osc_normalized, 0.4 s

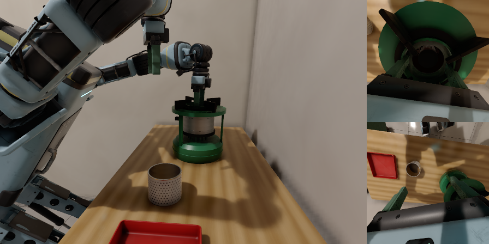R 402 -159 359, 0 0 -100, 0 100 0, 110. L 606 6 216, -1 0 -100, 52 86 -1, 90. Base. Camera 334 -757 361, 25 93 -26, 97 -26 1

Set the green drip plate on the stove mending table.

[0.000, 0.000, 0.000, 0.000, 0.000, 0.000, -1.00, -0.023, 0.106, 0.178, 0.000, 0.000, 0.000, -0.75, 0.000, 0.000, 0.000]
